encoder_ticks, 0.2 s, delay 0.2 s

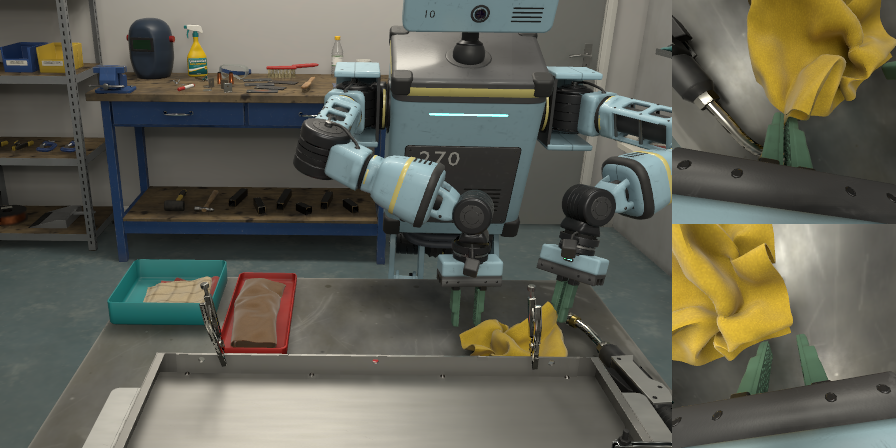R joints 110 15 -105 89 -96 73 71, 502 -29 32, 8 0 -100, 10 -100 1, 30. L joints 113 39 -107 107 -103 59 -150, 511 139 51, 22 -19 -96, -67 -74 -1, 4. Torso joints 446. Base. Camera 1638 -235 659, -93 -3 -36, -4 100 1
3301,2214,853,3064,951,2882,2856,30,3335,2495,827,3264,873,2719,339,4,446,0,0,2048

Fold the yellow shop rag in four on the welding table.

3281,2202,857,3011,984,2890,2778,30,3335,2495,827,3264,873,2719,339,6,446,0,0,2048
